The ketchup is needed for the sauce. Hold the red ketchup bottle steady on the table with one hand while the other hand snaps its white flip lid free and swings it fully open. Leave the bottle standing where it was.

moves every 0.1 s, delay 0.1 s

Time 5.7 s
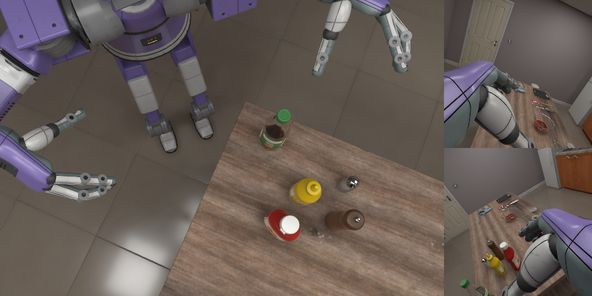C577 R449645282573558537542505410096t515488623i521606624m504606625r487607622e365682287 L550633311508550414402518502096t515512623i521394624m504394625r487393622e562637412

hold
R499496501 L499495501e496494505
R499487503499500500500e500488503 L498486503499500500500e489481513
R499479504e499480507 L498478505498500499500e483468519
R499479502e498479510 L499479503e483464519
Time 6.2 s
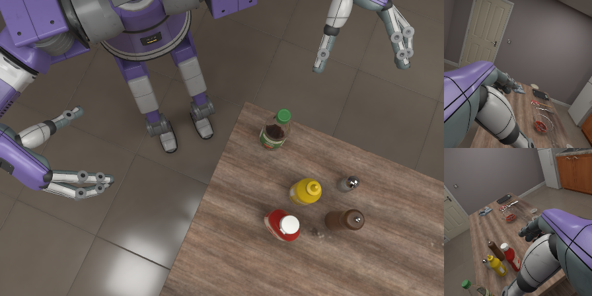C577 R449640283573558537542504410096t515488623i521606624m504606625r487607622e366677288 L549627312508548413402519501096t515512623i521394624m504394625r487393622e558630416

R501489498e498487508 L501490498501500500500e486470511
R502500494501500500500 L503501494502500501500e491482503
L502504495502500501500e496494500
R501501498501500500500
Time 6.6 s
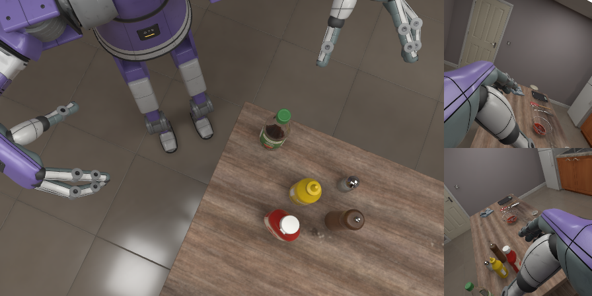C577 R449638282573558537543505410096t515488623i521606624m504606625r487607622e365675290 L550626311508550414402518502096t515512623i521394624m504394625r487393622e554622419

hold
R500498502
hold
L502500500
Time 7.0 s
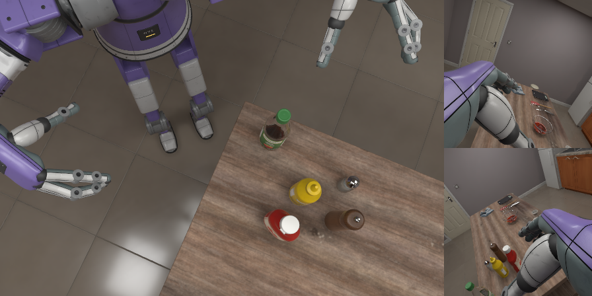C577 R449638282572558538543505410096t515488623i521606624m504606625r487607622e365674290 L550625311508550414402518502096t515512623i521394624m504394625r487393622e554622419

L506501502499499500500
L510501504499497501500
L515502507499496502500e502506506
L520503508498495502500e502508508
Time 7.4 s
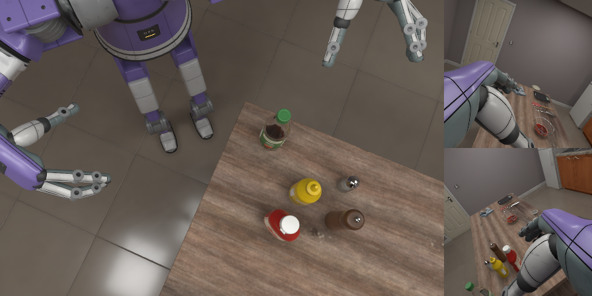C577 R449638282572558538543505410096t515488623i521606624m504606625r487607622e365674290 L554626313510549414401517498096t515512623i521394624m504394625r487393622e555624420

L524505510497494502500e505512509
R500500500 L527508512497493503500e506515508
L530510513498492504500e507518509
L532513513498491504500e508520508
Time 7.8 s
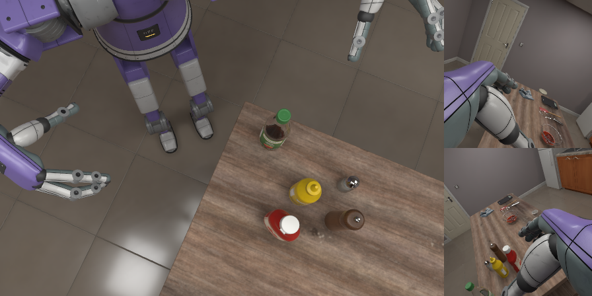C577 R449638282572558538543505410096t515488623i521606624m504606625r487607622e365674290 L563628317515547413401513490096t515512623i521394624m504394625r487393622e557629423

L533516514497491504500e509523507
L533520513497491505500e511526507
L531525511498492505500e511527504
L529529508499493506500
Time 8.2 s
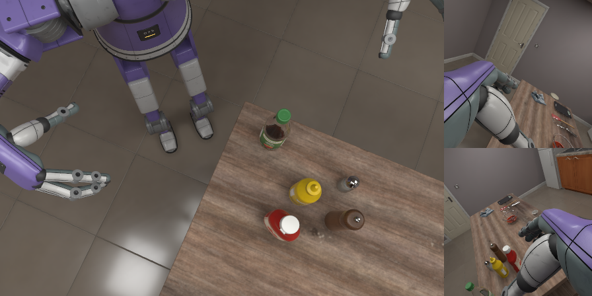C577 R449638282573558538543505410096t515488623i521606624m504606625r487607622e365674290 L579637323523545413403505477096t515512623i521394624m504394625r487393622e562642426

L525531505499494506500e511529498
L522534500500494505500e513530494
L517535496501495505500e514531489
L511537490501497505500e514531484
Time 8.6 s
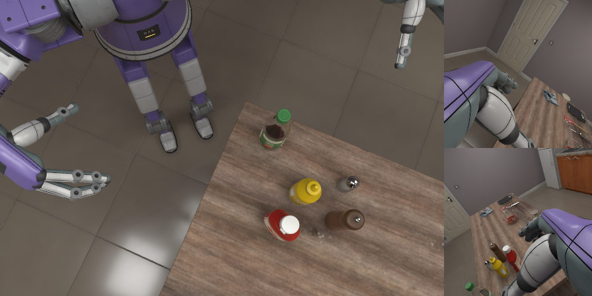C577 R449638282573558538543505410096t515488623i521606624m504606625r487607622e365674290 L588651323526546415405497470096t515512623i521394624m504394625r487393622e567654424

L505536485502499503500e513528480
L499534480502500502500e513525476
L493532475503501501500
L488529472503502499500e513522468
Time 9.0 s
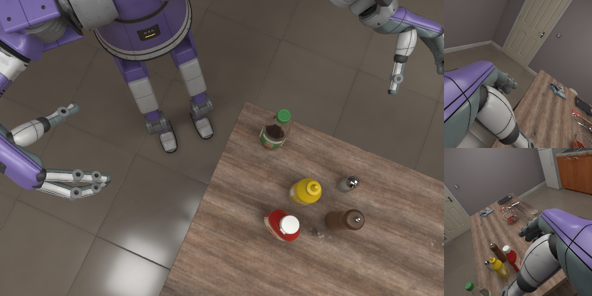C577 R449638282572558538543505410096t515488623i521606624m504606625r487607622e365674290 L589665315524549416405494469096t515512623i521394624m504394625r487393622e572665415

L483526470503504497500e510516467
L479519469503505495500e508509467
L476516469504506493500e506505464
L473511470504506491500e504500463
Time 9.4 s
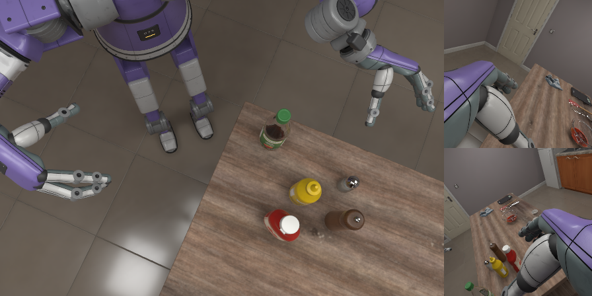C577 R449638282572558538543505410096t515488623i521606624m504606625r487607622e365675290 L582673304522552417403501475096t515512623i521394624m504394625r487393622e575670405

L472508471503506490500e502495464
L472505473503506488500e501491465
L472502476503506487500e499488467
L473500479502506486500e497485469
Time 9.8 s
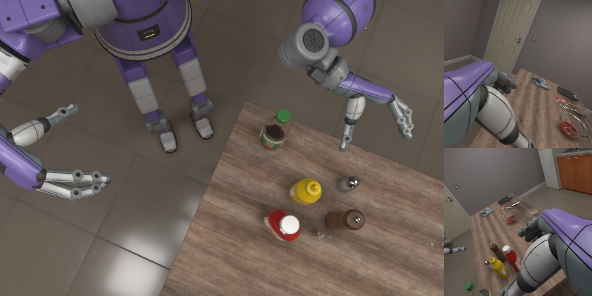C577 R449638282572558538543505410096t515488623i521606624m504606625r487607622e365674290 L570676292523552418403517483096t515512623i521394624m504394625r487393622e576668390

L476495482501505485500e495482471
L478496485501505485500e494482474
L480493488501504485500e494480478
L483493490501503485500e493479480
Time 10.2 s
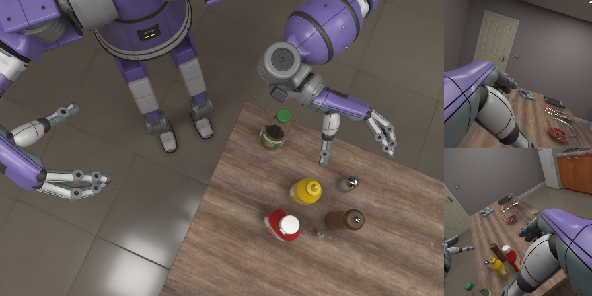C577 R449638282572558538543505410096t515488623i521606624m504606625r487607622e365674290 L561674285528548417408538491096t515512623i521394624m504394625r487393622e575662378

L486493492500503486500e493480484
L488492494500503486500e493479488
L490492496500502488500e493480490
L492492497500501489500e493484490
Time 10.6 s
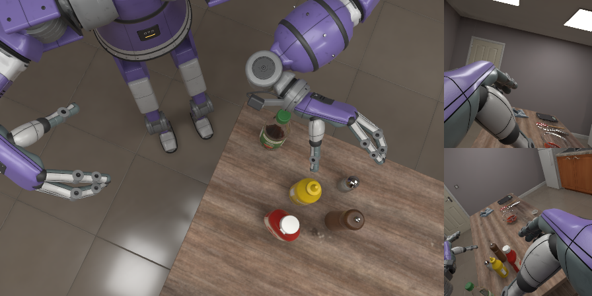C577 R449638282572558538543505410096t515488623i521606624m504606625r487607622e365674290 L555670282535541416419558495096t515512623i521394624m504394625r487393622e571651370

L494493498499501490500e494486493
L496495499499501492500e495489495
L497494499499501494500e495488497
L498498499501500495500
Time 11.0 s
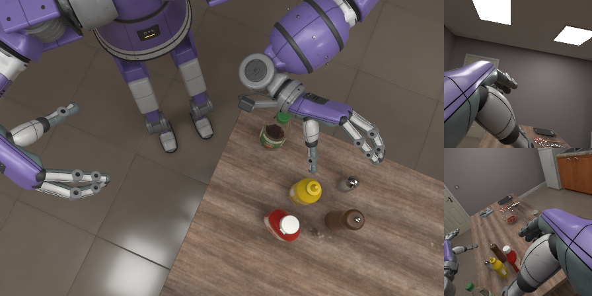C577 R449638282572558538543506410096t515488623i521606624m504606625r487607622e365675290 L553668281538536415426567495096t515512623i521394624m504394625r487393622e569646367

L499496500500500497500
hold
hold
L500499500
hold
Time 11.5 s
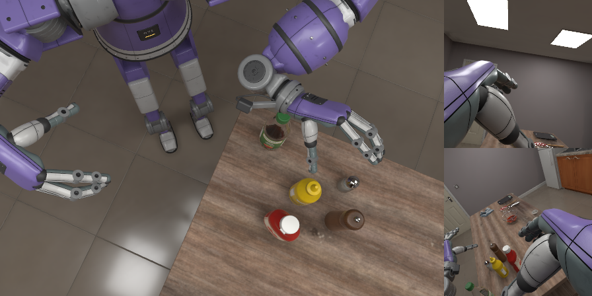C577 R449638282572558538543505410096t515488623i521606624m504606625r487607622e365674290 L553667281539535415428569495096t515512623i521394624m504394625r487393622e569645367

hold
Le504511501
Le508525502
L500501500e510535502
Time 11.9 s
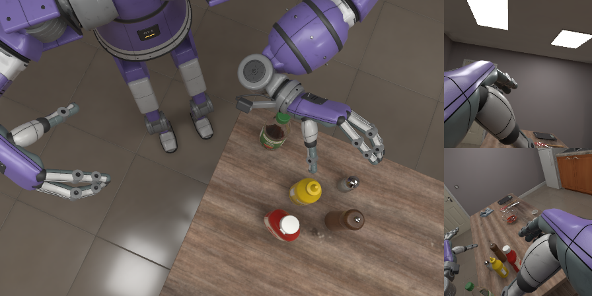C577 R449638282573558538543505410096t515488623i521606624m504606625r487607622e365674290 L552667281539535415428569495096t515512623i521394624m504394625r487393622e570650367

Le508535502
Le506534502
Le504532502
Le503533501
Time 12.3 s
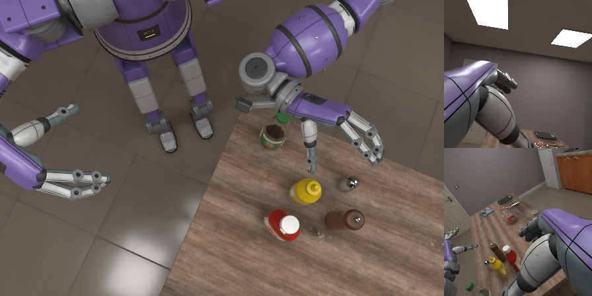C577 R449638282573558538543505410096t515488623i521606624m504606625r487607622e365674290 L552667281539535415428569495096t515512623i521394624m504394625r487393622e573663368

Le501533501
Le500532501
L500499500e498532500
Le496534499
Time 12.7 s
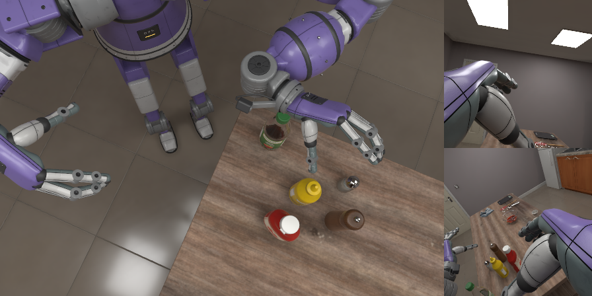C577 R449638282573558538543505410096t515488623i521606624m504606625r487607622e365674290 L552667281539536415428569496096t515512623i521394624m504394625r487393622e573677368

Le494534499
Le492534499
Le490536498
Le488536497
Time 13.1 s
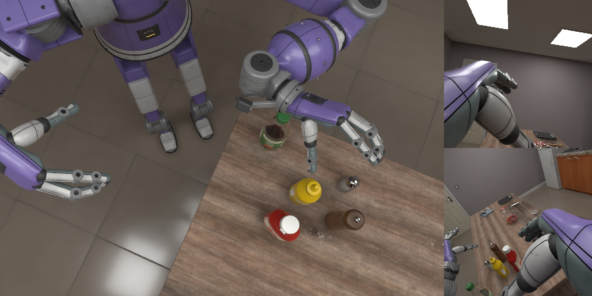C577 R449638282572558538543505410096t515488623i521606624m504606625r487607622e365674290 L552667281539536415428569496096t515512623i521394624m504394625r487393622e570691367

Le485539496
Le481540495
Le477540494
Le473541493
